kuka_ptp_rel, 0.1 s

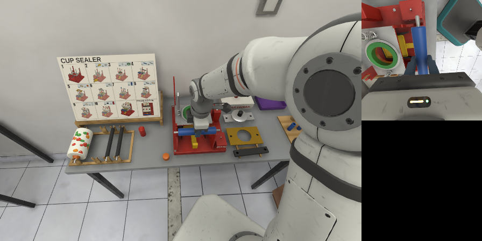R joints -54 18 120 0 41 104, 316 356 176, 0 1 -100, -77 -64 -1, 29. Torso joints 463. Base. Head 36 53. Camera -17 194 736, 48 35 -80, 59 -81 0

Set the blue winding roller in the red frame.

PTP_REL {A1 0.00, A2 0.41, A3 0.25, A4 0.00, A5 -0.69, A6 0.00}
GRIP(16.8)
